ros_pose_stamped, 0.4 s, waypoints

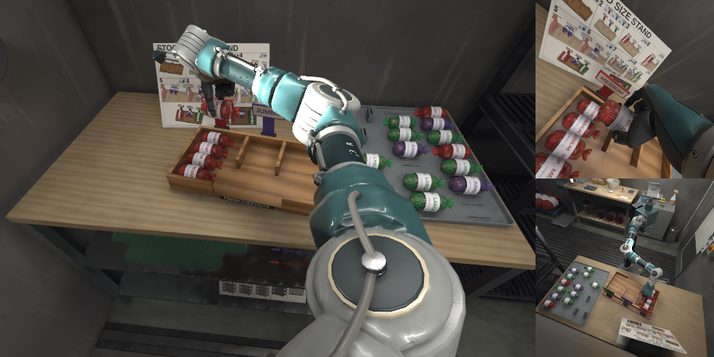R 608 -540 1033, -3 4 -100, 38 -92 -5, 32, tips 15 14 124, 15 78 125, 6 45 63, -10 43 56, -22 41 51. Base. Head -55 48. Camera 100 -71 1472, 38 -54 -75, -82 -57 0
pose: {position: {x: 0.6078, y: -0.5396, z: 1.0328}, orientation: {x: -0.981, y: -0.192, z: 0.013, w: 0.025}}
gripper: {position: 0.0325}
thumb: {thumb_x: 0.0154, thumb_y: 0.0142, thumb_z: 0.1242}
index: {index_x: 0.0154, index_y: 0.0785, index_z: 0.1253}
middle: {middle_x: 0.0061, middle_y: 0.0448, middle_z: 0.0630}
ring: {ring_x: -0.0101, ring_y: 0.0430, ring_z: 0.0558}
little: {little_x: -0.0217, little_y: 0.0412, little_z: 0.0512}
base: {forward: 0.0000, left: 0.0000, turn_left: 0.000}
head: {pan: -0.960, tilt: 0.838}

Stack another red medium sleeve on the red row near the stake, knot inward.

pose: {position: {x: 0.6554, y: -0.5291, z: 1.0344}, orientation: {x: -0.982, y: -0.185, z: 0.011, w: 0.022}}
gripper: {position: 0.0175}
thumb: {thumb_x: 0.0163, thumb_y: 0.0325, thumb_z: 0.1212}
index: {index_x: 0.0170, index_y: 0.0603, index_z: 0.1221}
middle: {middle_x: 0.0061, middle_y: 0.0448, middle_z: 0.0629}
ring: {ring_x: -0.0102, ring_y: 0.0433, ring_z: 0.0556}
little: {little_x: -0.0211, little_y: 0.0405, little_z: 0.0514}
base: {forward: -0.0001, left: -0.0002, turn_left: 0.000}
head: {pan: -0.958, tilt: 0.837}
